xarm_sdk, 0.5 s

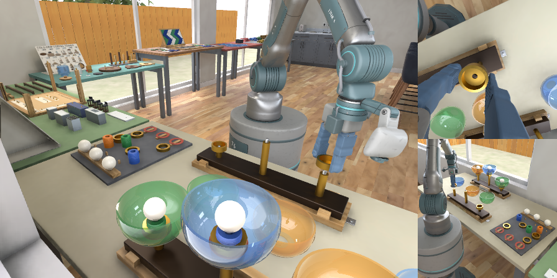R 211 492 154, 0 0 -100, 24 97 0, 52. Base. Camera 737 805 484, -43 -79 -44, -88 47 1
arm.set_servo_cartesian([210.7, 492.2, 154.2, 179.9, 0.2, 166.3])
arm.set_gripper_position(490)
base.move(0.0, 0.0, 0.0)

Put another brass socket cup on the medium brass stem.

arm.set_servo_cartesian([210.6, 492.7, 147.5, 179.8, 0.2, 166.3])
arm.set_gripper_position(398)
